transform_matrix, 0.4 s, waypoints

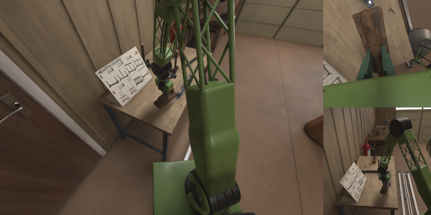R 615 123 864, 4 -14 -99, -71 -70 7, 21. Base. Camera 14 191 1488, 62 -4 -78, -6 -100 0
matrix: 0.703 -0.710 0.041 0.615 -0.699 -0.700 -0.143 0.123 0.130 0.071 -0.989 0.864; gripper: 0.021
base: 0.000 0.000 0.000

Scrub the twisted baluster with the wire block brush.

matrix: 0.685 -0.728 0.029 0.609 -0.719 -0.682 -0.135 0.133 0.118 0.071 -0.990 0.810; gripper: 0.000
